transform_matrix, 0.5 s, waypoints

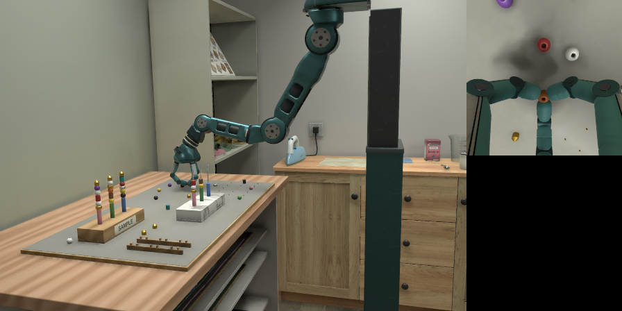R 576 24 28, 0 -1 -100, -94 -33 0, 10, tips 0 -14 136, 11 6 136, -11 6 136. Base. Camera -104 1545 405, 31 -94 -16, -95 -31 -3
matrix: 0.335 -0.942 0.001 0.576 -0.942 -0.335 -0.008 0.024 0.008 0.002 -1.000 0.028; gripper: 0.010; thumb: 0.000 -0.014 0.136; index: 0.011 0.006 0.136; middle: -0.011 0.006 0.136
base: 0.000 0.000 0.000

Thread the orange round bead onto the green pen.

matrix: 0.548 -0.836 -0.003 0.530 -0.836 -0.548 -0.006 0.100 0.003 0.006 -1.000 0.095; gripper: 0.000; thumb: 0.000 -0.010 0.134; index: 0.006 0.004 0.132; middle: -0.006 0.004 0.132
